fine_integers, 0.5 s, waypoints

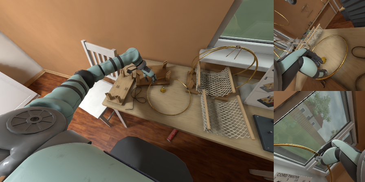R 569 -378 1368, 57 -26 -78, 71 -34 62, 0, tips 11 39 103, 18 42 105, 3 40 104. L 544 145 849, 6 -10 -99, 6 99 -10, 21, tips 13 -23 105, 18 -56 105, 4 -56 105. Base. Head 24 49. Camera 132 32 1353, 50 27 -83, 40 -91 -5
56905,-37807,136762,21429,13616,4843,0,1140,3871,10267,1779,4225,10465,321,3983,10433,54365,14500,84853,822,30750,-1578,2088,1276,-2273,10460,1768,-5610,10517,352,-5633,10514,0,0,0,4164,8509

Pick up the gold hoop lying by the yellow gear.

56888,-37838,136799,21430,13615,4836,0,1403,4971,9808,1671,3434,10119,397,3619,10238,54194,14610,77923,836,30534,-1577,2172,1268,-2201,10474,1767,-5666,10527,353,-5681,10521,-2,-1,2,4164,8509
